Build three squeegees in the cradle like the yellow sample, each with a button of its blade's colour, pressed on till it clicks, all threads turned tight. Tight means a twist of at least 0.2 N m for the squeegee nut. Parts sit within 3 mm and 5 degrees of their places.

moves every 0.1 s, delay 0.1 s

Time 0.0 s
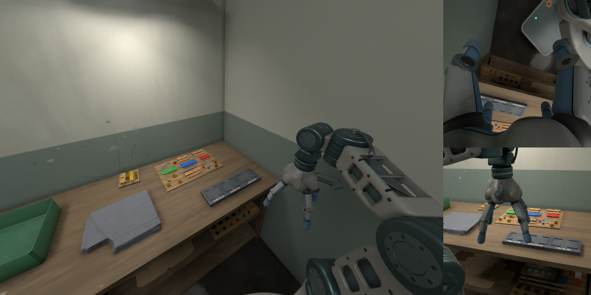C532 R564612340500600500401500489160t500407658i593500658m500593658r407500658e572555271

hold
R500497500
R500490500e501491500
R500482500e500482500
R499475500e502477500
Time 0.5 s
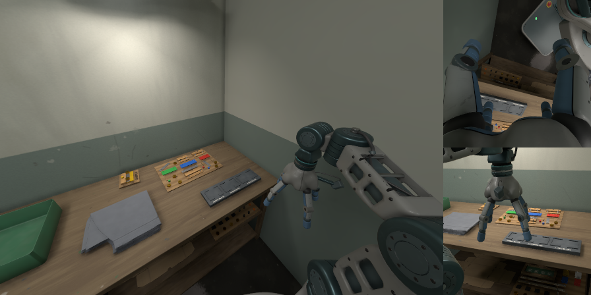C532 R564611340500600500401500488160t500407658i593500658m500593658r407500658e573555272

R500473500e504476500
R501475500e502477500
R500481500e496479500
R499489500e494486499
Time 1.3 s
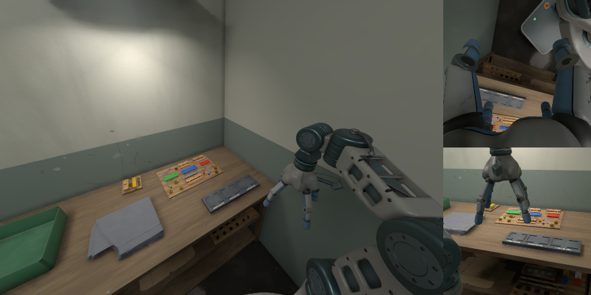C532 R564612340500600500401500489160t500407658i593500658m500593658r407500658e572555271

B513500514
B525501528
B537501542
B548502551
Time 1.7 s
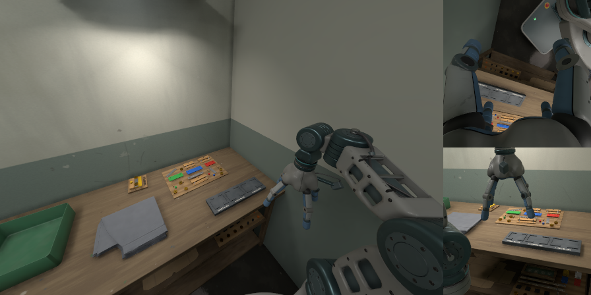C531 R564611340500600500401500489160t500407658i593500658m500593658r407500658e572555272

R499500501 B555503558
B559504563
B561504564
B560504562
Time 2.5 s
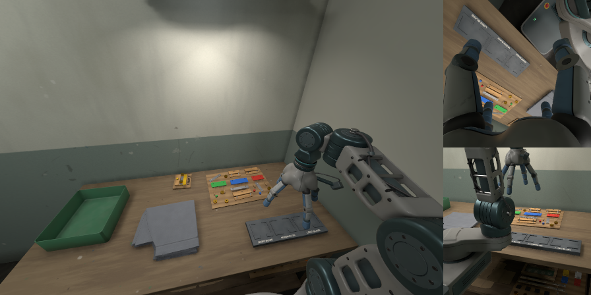C532 R564612340500600500401500489160t500407658i593500658m500593658r407500658e572555271

B518501517
hold
R501499498
hold
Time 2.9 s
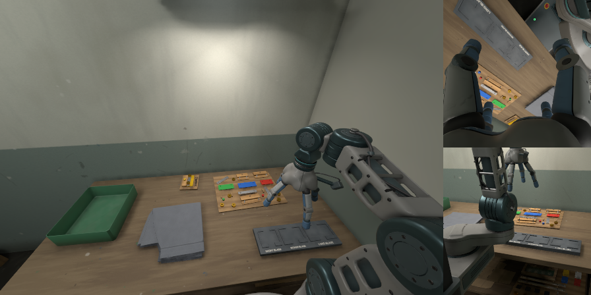C531 R564611340500600500401500489160t500407658i593500658m500593658r407500658e572555272

hold
hold
hold
hold
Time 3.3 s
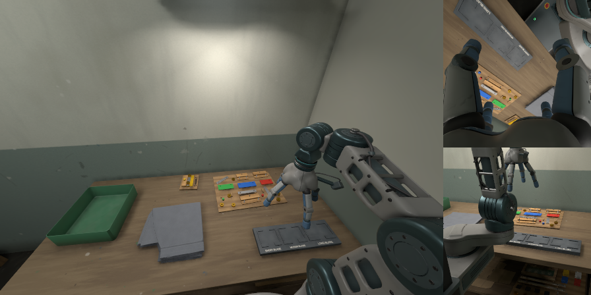C532 R564611340500600500401500489160t500407658i593500658m500593658r407500658e572555271

hold
Ri501500500r499500500 B500500500
Ri507500497r493500497
Ri517500491r483500491
Ri519500489r481500489
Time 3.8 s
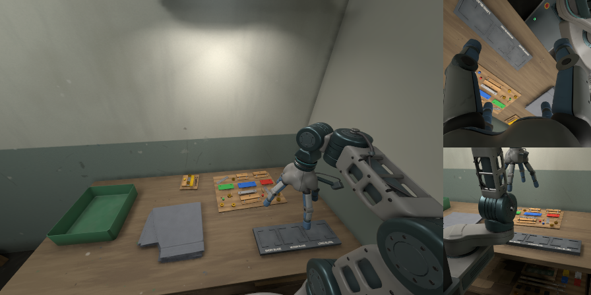C532 R564611340500600500401500489160t500407658i599500655m500593658r401500655e572555271

Ri522500485r478500485
Ri517500488r483500488
Ri512500491r488500491
hold
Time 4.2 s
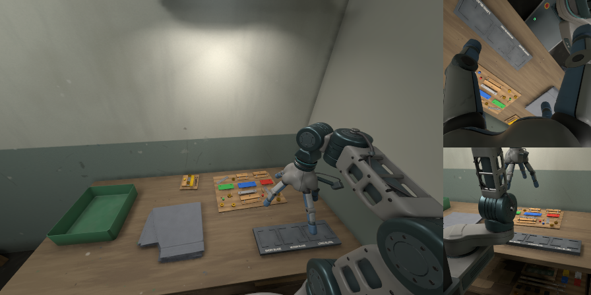C532 R564611340500600500401500489160t500407658i622500640m500593658r378500640e572555271

hold
R502504507500501500500t500508500m500492500e484504502
R502508513500502500500t500512500m500488500e464508505
R499510515500502500500t500511500m500489500e451509507
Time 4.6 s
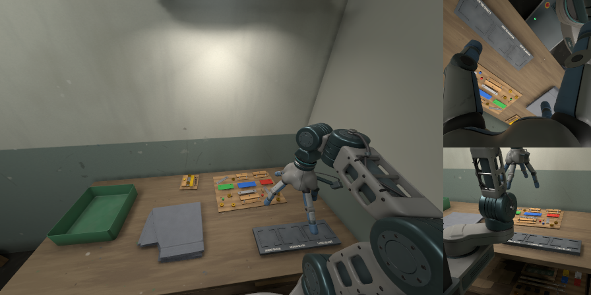C531 R565613342499600500401499490159t500411658i624500638m500589658r376500638e570556272

R499513519500504500500t500511499m500490499e452505516
R501520528500506499500t500511500m500489500e469498528
R504527538500507499500t500511500m500489500e488493537
R505532543500508499500t500512500m500489500
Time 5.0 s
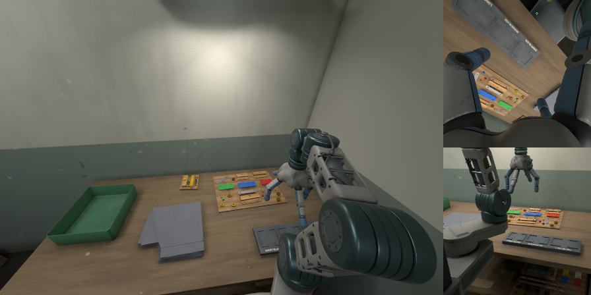C532 R566622355499600499400499497127t500428658i624500638m500574658r376500638e553556284

R505534545501509499500t500511500m500489500
R504534546501508499500t500511500m500489500
R504535546501508499500t500512500m500489500
R505535546501508499500t500512500m500489500
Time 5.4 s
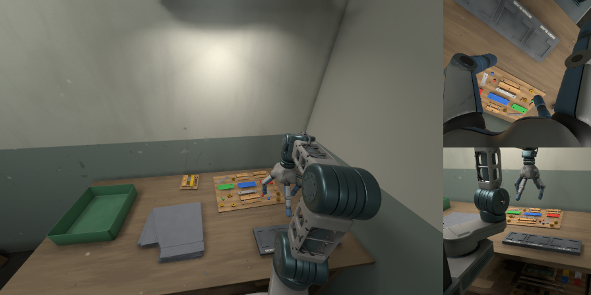C532 R568637374499600499400500509100t500442658i624500638m500561658r376500638e555555305

R505534546502508499500t500512500m500489500
R504534546502508500500t500512500m500488500
R505534546501509500500t500512500m500488500
R505535546501509500500t500512500m500487500
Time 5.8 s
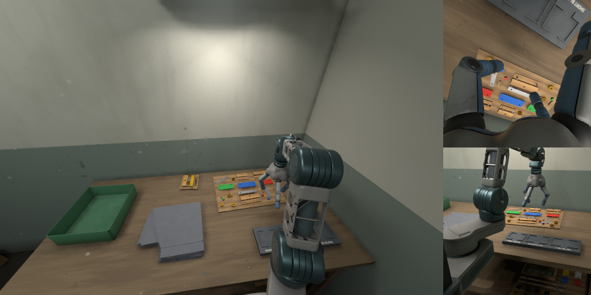C532 R569649390499600499402500519075t500455658i624500638m500550658r376500638e557558322

R504535546501508499500t500506500m500487500
R504534545502508499500t500505500m500494500
R504534545502508500500t500502500m500494500
R505533543501507500500t500507498i499500501m500492497r501500501
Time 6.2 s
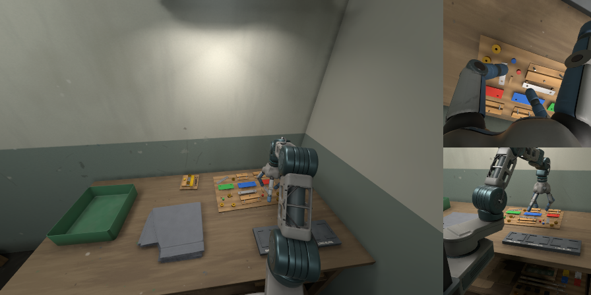C532 R572666412500600499405500532053t500465658i624500638m500537658r376500638e559573347

R504528537501505500500t500501499i499500500m500497499r501500500
R502522528t500499500i500500499r500500499
R502513517i501500499m500502501r499500499
R501505508
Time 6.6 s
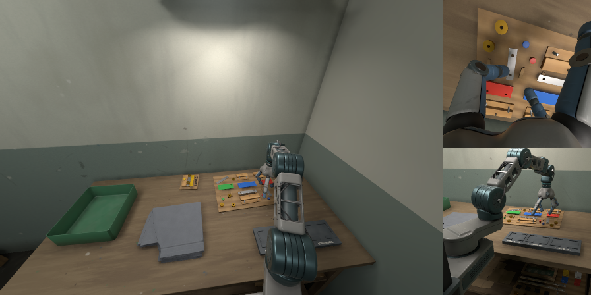C532 R573675423499600499407500537049t500466657i624500638m500534657r376500638e560586357

hold
hold
R500500500
R501502501
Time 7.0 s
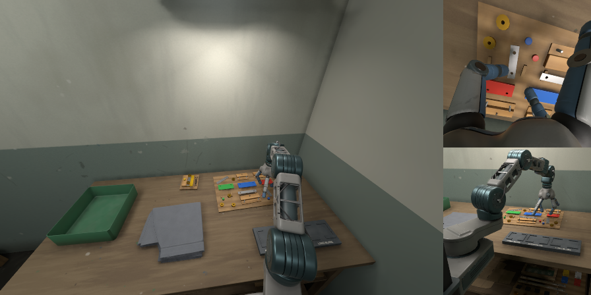C532 R573675424500600500407500536050t500466657i625500638m500535657r375500638e560586357

R505509504
R509517507
R508522506
R504521503
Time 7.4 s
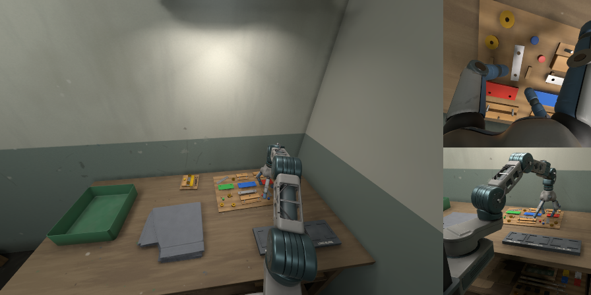C532 R576681426499600500407500537050t500466657i625500638m500535657r375500638e562592360

R501516501
R501511500
R500506500
hold
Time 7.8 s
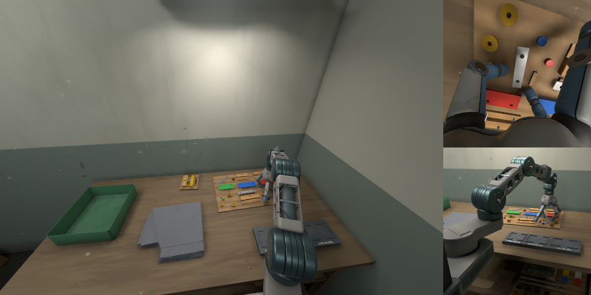C532 R576686427500600500407500537050t500466657i624500638m500535657r375500638e562595361

hold
hold
R500500497
R500501494500501500500
R500501492
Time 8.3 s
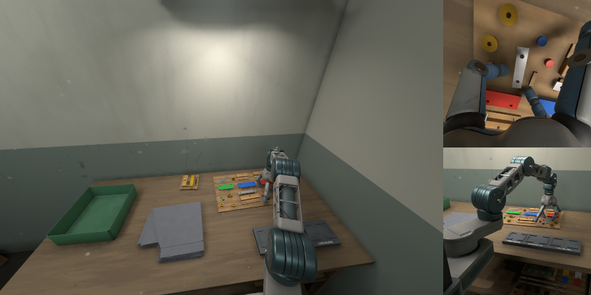C532 R576686426500600500407500537050t500466657i624500638m500535657r375500638e562593360

R500500490500502500500
R500501485
R499501479499502500500m500498500
R499501477499503500500
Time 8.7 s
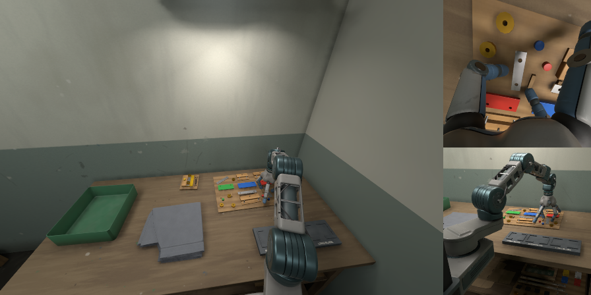C532 R576686421500600501408500539051t500466657i624500638m500536658r375500638e562587357

R500501476499503500500
R500501475499503500500m500497500
R500501475499503500500
R499501476499503500500
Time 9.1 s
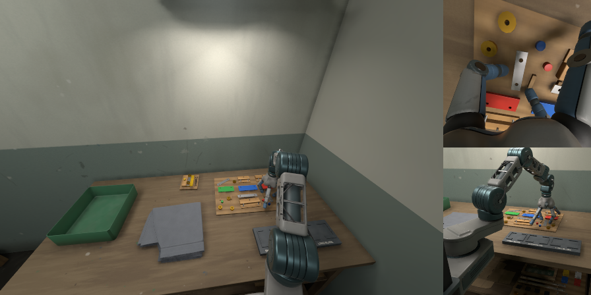C532 R576686413500600501410500543052t500465657i624500638m500536658r375500638e562582353

R499501475499503500500m500497499
R500501475499503500500m500497499
R500501475499502500500
R500501477499502500500m500497499
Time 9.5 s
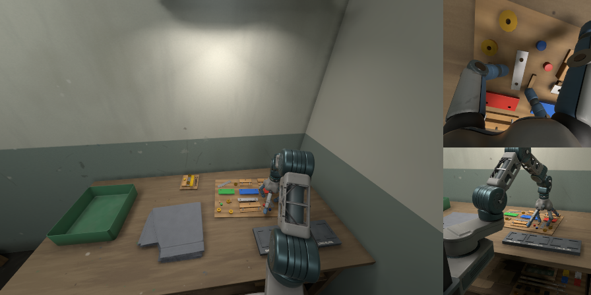C532 R575686403500600501412499548051t500466657i624500638m500535658r375500638e562574347

R500500479m500496499
R500492489
R500484499
R500480503m500499500
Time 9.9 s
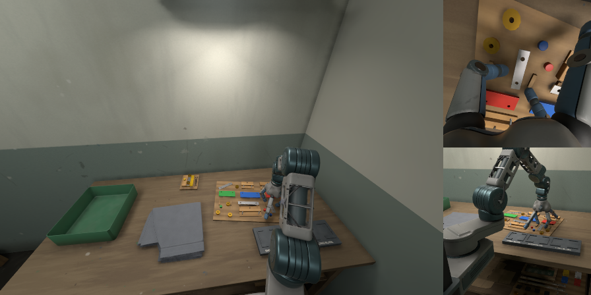C532 R575685396500600501413500549049t500465657i624500638m500534657r376500638e562572344

R500482502m500502500
R501489500
hold
R500500500
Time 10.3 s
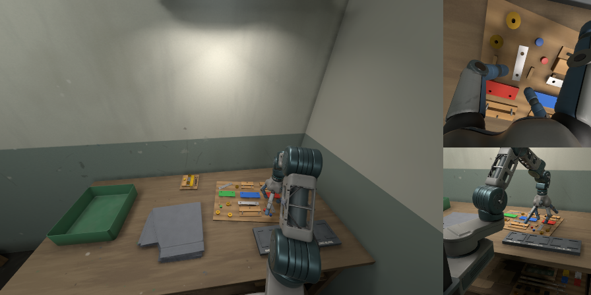C532 R575678397500600500413500549049t500465657i624500638m500534657r376500638e561569341

hold
hold
R501492505500498500500t500488500m500513500
R502485512500496500500t500476500m500525500
R504486525500490500500t500476500m500525500
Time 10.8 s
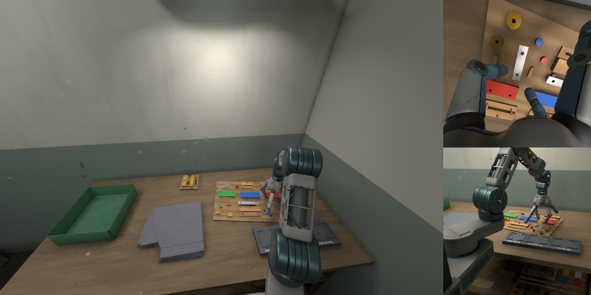C532 R575676399500600500412500547061t500459658i624500638m500540657r376500638e561569341

R505493538500485500500
R506498547500482500500
R506500548500482500500
R506501547501482499500
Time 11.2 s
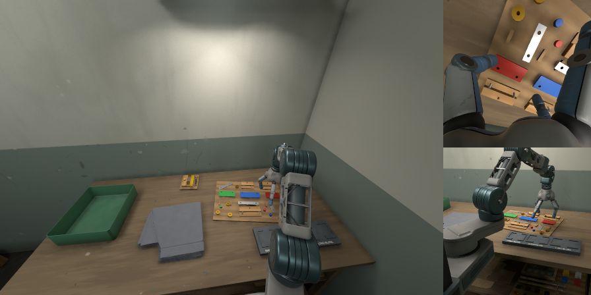C532 R578673415500600499404500527102t500440657i624500638m500560657r376500638e563581352

R507503545501483499500
R506506537501488500500
R504508527501493500500
R502505514
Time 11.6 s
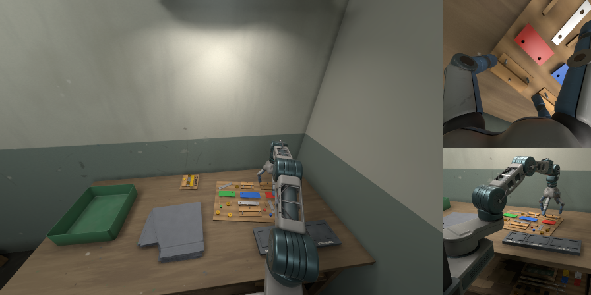C532 R580674430500600499400500507102t500439657i624500638m500561657r376500638e564597361

hold
hold
hold
hold
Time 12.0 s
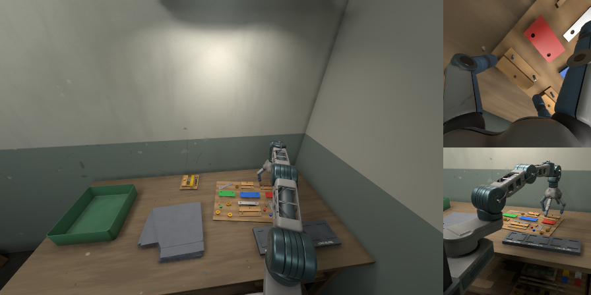C532 R581676433500600500400500505102t500439657i624500638m500561657r376500638e564604364

R500499501
R500501501
R499507500
R499513500
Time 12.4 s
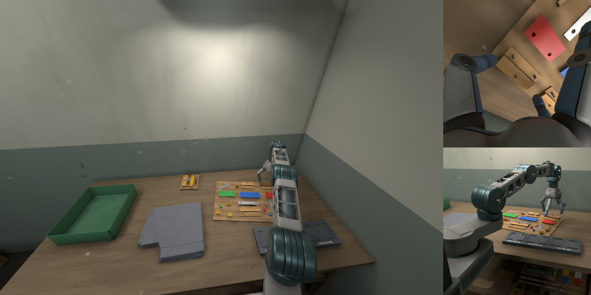C532 R580677434500600500400500505102t500439657i624500638m500561657r376500638e564604364

R499515500
R499514500
R499511500
R500507500
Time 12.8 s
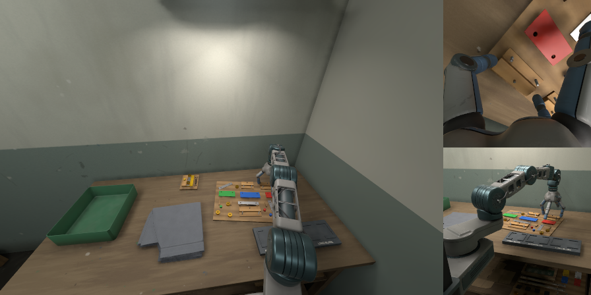C532 R580682434500600500400500505102t500439657i624500638m500561657r376500638e564606364

R500503500
hold
R500500500
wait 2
Rt500505500m500495500
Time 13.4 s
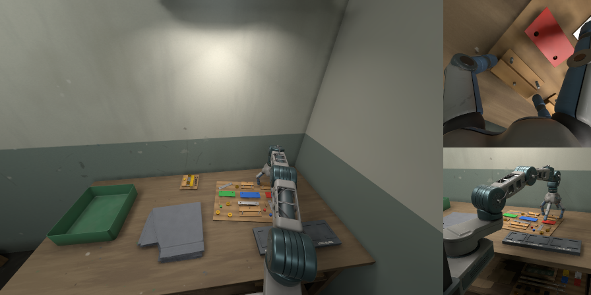C532 R580684434500600500400500505102t500439657i624500638m500561657r376500638e564606364

hold
Rt500505500m500495500
Rt500503500i499500501m500495500r501500501
Rt500505500i496500504m500491500r504500504
Rt500506499i494500505m500490499r506500505
hold
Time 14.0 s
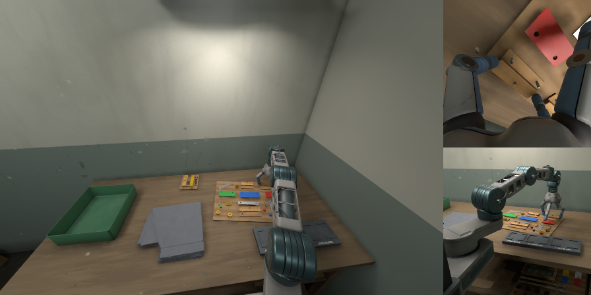C532 R580683434500600500400500505095t500443658i623500640m500557657r377500640e564606364

Rt500506499m500491499
Rt500507500i495500504m500490500r505500504
Rt500508499i494500504m500490499r506500504
Rt500508500i494500505m500489499r506500505
